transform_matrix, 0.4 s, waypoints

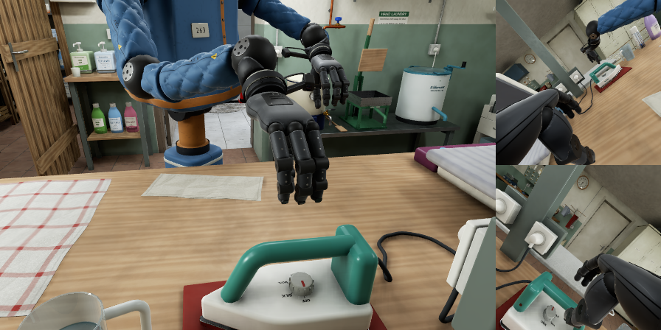R 685 -466 195, 27 -22 -94, 72 -60 35, 52, tips 17 12 123, 27 81 125, 6 81 124, -16 81 121. L 519 -9 196, 23 -23 -94, -67 67 -33, 68, tips 17 -4 123, 27 -89 125, 6 -89 124, -16 -89 121. Camera 851 -808 399, -53 73 -42, 81 59 0
right matrix: 0.642 0.717 0.272 0.685 0.766 -0.603 -0.222 -0.466 0.004 0.351 -0.936 0.195; gripper: 0.052; thumb: 0.017 0.012 0.123; index: 0.027 0.081 0.125; middle: 0.006 0.081 0.124; ring: -0.016 0.081 0.121
left matrix: -0.707 -0.668 0.232 0.519 -0.707 0.668 -0.231 -0.009 0.000 -0.327 -0.945 0.196; gripper: 0.068; thumb: 0.017 -0.004 0.123; index: 0.027 -0.089 0.125; middle: 0.006 -0.089 0.124; ring: -0.016 -0.089 0.121

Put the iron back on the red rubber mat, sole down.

right matrix: 0.643 0.719 0.263 0.643 0.766 -0.603 -0.222 -0.446 -0.001 0.345 -0.939 0.251; gripper: 0.053; middle: 0.006 0.082 0.124; ring: -0.015 0.081 0.121
left matrix: -0.707 -0.668 0.232 0.519 -0.707 0.668 -0.231 -0.009 -0.001 -0.327 -0.945 0.196; gripper: 0.069; index: 0.027 -0.089 0.124
